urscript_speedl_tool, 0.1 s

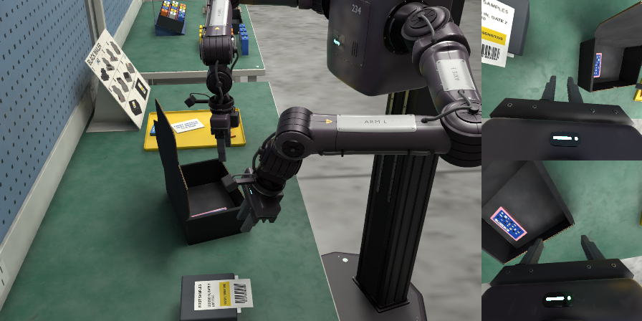R -52 682 1186, 4 100 -4, 13 3 99, 76. L 1 665 843, -33 91 24, -25 -33 91, 22. Base. Camera 806, -1 52 86, 100 1 0

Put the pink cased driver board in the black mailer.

speedl(in_tool([0.059, 0.283, -0.013, 0.00, 0.03, 0.66]), a=5) # right
rq_move(79) # right
speedl(in_tool([0.000, 0.000, 0.000, 0.00, 0.00, 0.00]), a=5) # left
rq_move(204) # left
set_base([0.000, 0.000, 0.00])
